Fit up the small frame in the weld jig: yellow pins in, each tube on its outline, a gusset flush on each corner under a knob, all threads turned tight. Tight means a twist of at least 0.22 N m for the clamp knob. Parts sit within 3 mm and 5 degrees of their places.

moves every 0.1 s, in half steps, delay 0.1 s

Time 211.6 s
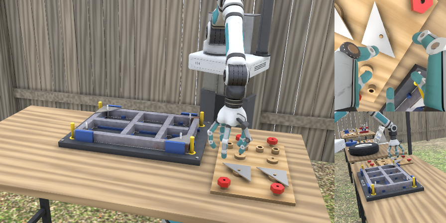C520 R558628507499600500422500563092t500453646i570477647m532543647r463550646l455485647e562507589

R538548478498488499500
R512538494
R499520502
hold
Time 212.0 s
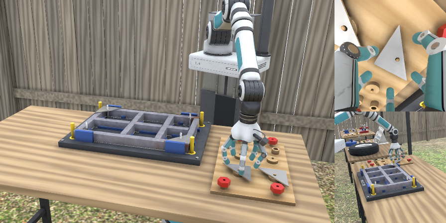C520 R565638502499600500417500556092t500453646i570477647m532543647r463550646l455485647e564515585

R500498503
hold
hold
hold
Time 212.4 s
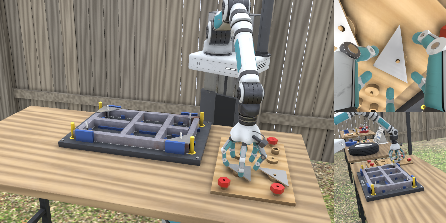C520 R565639502499600499418500557092t500453646i570477647m532543647r463550646l455485647e564515585

Ri489504500r494509500
hold
Ri490503500r494508500
hold
hold
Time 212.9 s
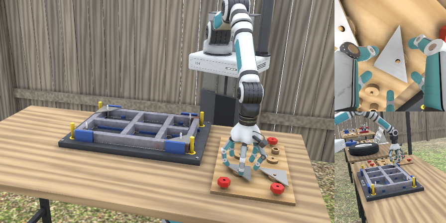C520 R565638502499600499418500557100t500453646i559481647m532543647r457559647l455485647e564515585

hold
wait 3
R499508504501500498500
R499518504
R499524504
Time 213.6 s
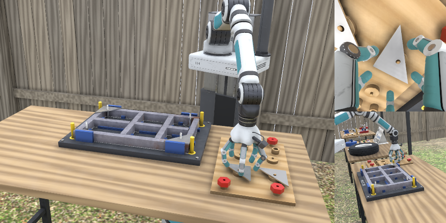C520 R565641503500600500418500557100t500453646i558481647m532543647r457559647l455485647e564516585

R500520503500500500500
R500510503
R500502503
hold
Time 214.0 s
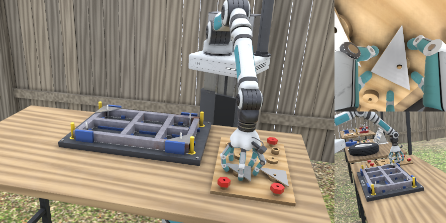C520 R565644503500600500418500557100t500453646i558481647m532543647r457559647l455485647e564519584

hold
Rt500510500i492503500m495494500l510504500
hold
Rt500508500
hold
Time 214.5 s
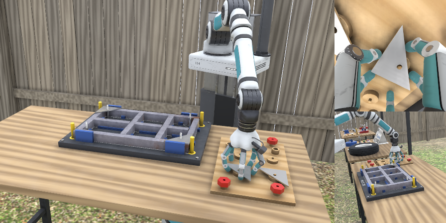C520 R565644503500600500418500557090t500462647i552483647m528538647r457559647l463489647e564519584

Rt500504500i497501500m498498500l503500499
Rt500505500i496500499m497497499l504500499
Rt500506499i495500499m496495499l506500498
Rt500506498i494500499l507500498
Rt500506498i494499499m495494499l508500498
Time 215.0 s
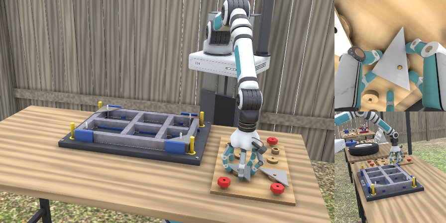C520 R565644503500600500418500557088t500463647i551484646m527537647r457559647l464489647e564519584

Rt500506497m495494498l509500498
hold
hold
Rt500488500i509497500m506508500l491497500
Rt500479499i516495499m509512500l488497500
